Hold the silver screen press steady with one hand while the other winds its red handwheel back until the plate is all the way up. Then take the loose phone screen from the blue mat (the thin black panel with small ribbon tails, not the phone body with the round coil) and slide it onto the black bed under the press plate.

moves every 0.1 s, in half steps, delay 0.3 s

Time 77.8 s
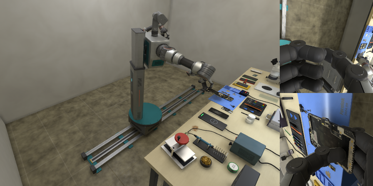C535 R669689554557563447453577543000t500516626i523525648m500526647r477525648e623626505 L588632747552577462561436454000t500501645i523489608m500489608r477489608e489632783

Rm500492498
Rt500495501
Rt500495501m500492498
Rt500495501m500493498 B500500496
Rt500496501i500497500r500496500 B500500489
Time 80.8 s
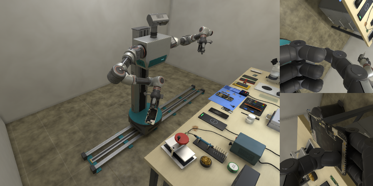C535 R515688466475563426520577560000t500509619i523518648m500521647r477518647e455625485 L657632619487577437484436425000t500501645i523489608m500489608r477489608e647633727

B500500460
B500500467
B500500475
B500500482
B500500489
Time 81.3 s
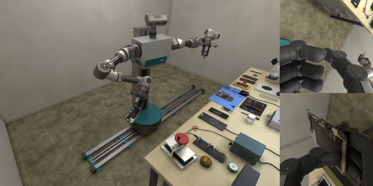C535 R490688469464563431529577556000t500509619i523518648m500521647r477518647e431625499 L654632598477577440472436428000t500501645i523489608m500489608r477489608e662633705

hold
hold
R506500498500496500500
R513502493498490500500
R521502488496482500500
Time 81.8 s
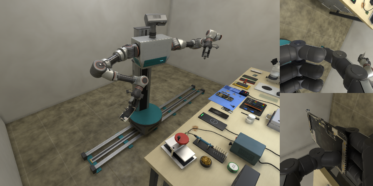C535 R485688470462563432530578555000t500509619i523518648m500521647r477518647e427625502 L653632595475577441470436429000t500501645i523489608m500489608r477489608e664633699

R531504486496476500500
R539504481496470498500
R544504476494464498500e492512507
R546506474492462499500e491518509
R546506474494462498500e483522513
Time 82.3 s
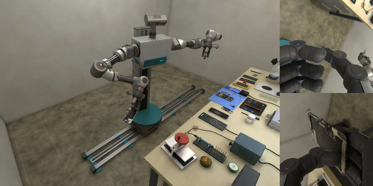C535 R494689465479561424518579558000t500509619i523518648m500521647r477518647e427625502 L653632595475577441471436429000t500501645i523489608m500489608r477489608e664633699

R546506474494462498500
R546506474494462498500
R548504474494462498500
R546504474492462499500
R546506474492462499500
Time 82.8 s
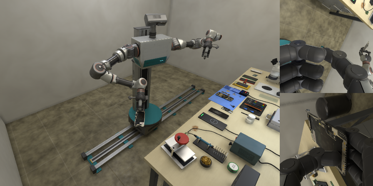C535 R507690459504556418500583556000t500509619i523518648m500521647r477518647e424629504 L653632595475577441470436429000t500501645i523489608m500489608r477489608e664633699

R546506474494462498500
R546506472494462498500
R544508472494464498500
R540514473496468500500
R536520473496474500500
